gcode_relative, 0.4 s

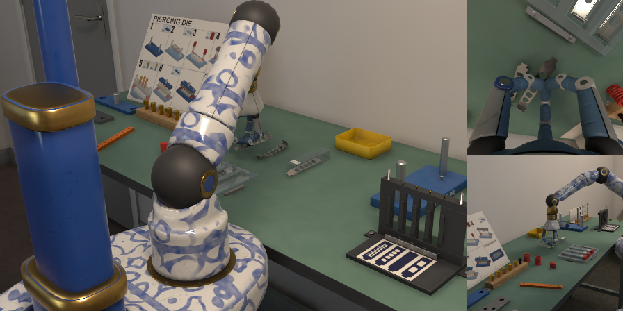R 513 339 38, 2 8 -100, 1 100 8, 0, tips 0 -7 132, 6 4 134, -7 4 134. Base. Camera -522 -789 663, 61 69 -40, 74 -67 -4

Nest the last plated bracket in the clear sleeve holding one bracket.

G91 G1 X-49.1 Y-71.2 Z0.0 A-1.2 B0.2 C1.1 S0.3
